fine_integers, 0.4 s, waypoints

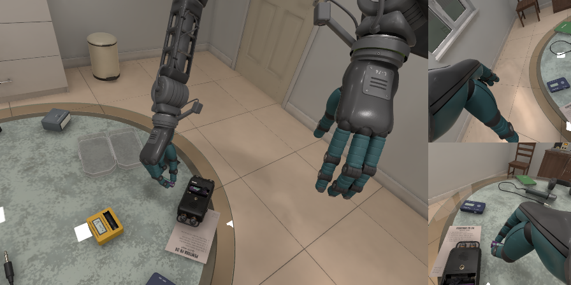R 421 -332 98, -3 46 -89, 100 8 0, 1, tips 16 35 124, 16 58 125, 7 45 63, -10 44 56. L 384 -59 379, 0 -1 -100, -89 -45 0, 96, tips 15 12 123, 21 -106 124, 4 -106 125, -13 -107 122. Camera 720 -44 620, -64 -39 -67, -63 76 16
42147,-33218,9761,-18683,-20274,-4570,149,1578,3505,12397,1637,5831,12518,667,4475,6311,-1000,4350,5553,38430,-5854,37926,26693,-16439,97,9600,1503,1198,12309,2111,-10569,12422,396,-10623,12529,-1255,-10686,12156

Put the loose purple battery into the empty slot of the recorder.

40059,-32384,9130,-15571,-22237,-3884,55,1686,4260,12194,1729,5029,12225,663,4476,6302,-997,4305,5591,38446,-5802,37930,26697,-16417,92,9600,1503,1198,12309,2111,-10569,12422,396,-10623,12529,-1255,-10686,12156
